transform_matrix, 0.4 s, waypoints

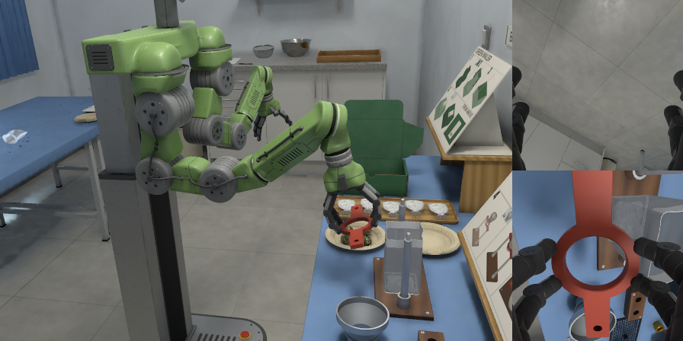R 545 -246 174, 27 -2 -96, 96 2 27, 65, tips 19 -42 146, 18 39 146, -18 39 146, -18 -43 146. L 191 613 134, 9 33 -94, -84 -49 -25, 126, tips 18 74 147, 18 -74 147, -18 -74 147, -18 74 147. Base. Camera 551 -1264 706, -21 91 -37, 98 21 -5
right matrix: -0.018 0.963 0.268 0.545 0.999 0.025 -0.023 -0.246 -0.029 0.268 -0.963 0.174; gripper: 0.065; thumb: 0.019 -0.042 0.146; index: 0.018 0.039 0.146; middle: -0.018 0.039 0.146; ring: -0.018 -0.043 0.146
left matrix: 0.540 -0.836 0.093 0.191 -0.809 -0.486 0.331 0.613 -0.231 -0.254 -0.939 0.134; gripper: 0.126; thumb: 0.018 0.074 0.147; index: 0.018 -0.074 0.147; middle: -0.018 -0.074 0.147; ring: -0.018 0.074 0.147
base: 0.000 0.000 0.000

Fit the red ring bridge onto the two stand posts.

right matrix: -0.034 0.981 0.190 0.617 0.999 0.038 -0.017 -0.248 -0.024 0.189 -0.982 0.216; gripper: 0.049; thumb: 0.018 -0.022 0.143; index: 0.018 0.008 0.138; middle: -0.017 0.008 0.139; ring: -0.017 -0.007 0.138
left matrix: 0.539 -0.838 0.088 0.192 -0.810 -0.487 0.325 0.613 -0.230 -0.246 -0.942 0.134
